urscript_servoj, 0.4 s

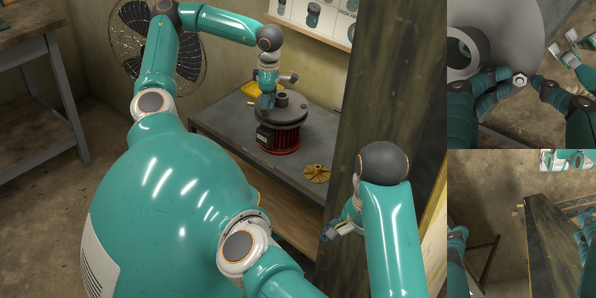R joints -45 97 115 134 -41 115 147, 182 -344 301, 0 0 -100, 0 100 0, 126, tips 0 -75 146, 12 74 147, -12 74 147. L joints 120 84 -87 120 -71 86 -74, 410 241 176, 0 1 -100, -70 -71 -1, 21, tips 0 20 146, 12 -18 146, -12 -19 146. Torso joints 439. Base. Camera -272 -660 1024, 38 64 -66, 85 -53 -3
servoj([-0.7934, 1.6944, 1.9999, 2.3333, -0.7229, 2.0018, 2.5652]) # right
rq_move(0) # right
set_thumb([0.000, -0.075, 0.146]) # right
set_index([0.012, 0.074, 0.147]) # right
set_middle([-0.012, 0.074, 0.147]) # right
servoj([2.0936, 1.4683, -1.5183, 2.1010, -1.2313, 1.5027, -1.2975]) # left
rq_move(212) # left
set_thumb([0.000, 0.020, 0.146]) # left
set_index([0.012, -0.018, 0.146]) # left
set_middle([-0.012, -0.019, 0.146]) # left
set_torso([0.439])
set_base([0.000, 0.000, 0.0000])

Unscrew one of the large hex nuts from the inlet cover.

servoj([-0.7919, 1.6950, 2.0031, 2.3328, -0.7204, 2.0035, 2.5676]) # right
servoj([2.0939, 1.4761, -1.5166, 2.1027, -1.2194, 1.5002, -1.2526]) # left
rq_move(228) # left
set_thumb([0.000, 0.015, 0.146]) # left
set_index([0.012, -0.015, 0.147]) # left
set_middle([-0.012, -0.015, 0.147]) # left
set_base([0.000, 0.000, -0.0003])
